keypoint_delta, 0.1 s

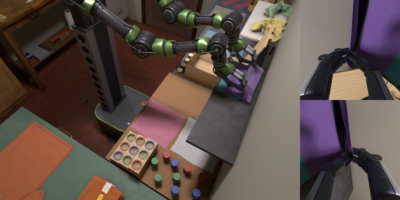R 415 727 606, 74 50 -45, 43 -86 -26, 0, tips 0 -1 145, 12 9 147, -12 9 147. L 512 726 768, 74 50 -44, -43 86 26, 0, tips 0 1 145, 12 -8 146, -12 -8 147. Base. Camera 1909, 0 81 59, 100 1 0

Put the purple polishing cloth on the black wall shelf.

R487504507490514505493516504t500524484i500478489m500479489 L488504508490515507493517505t500476484i500521489m500521489 B500500500
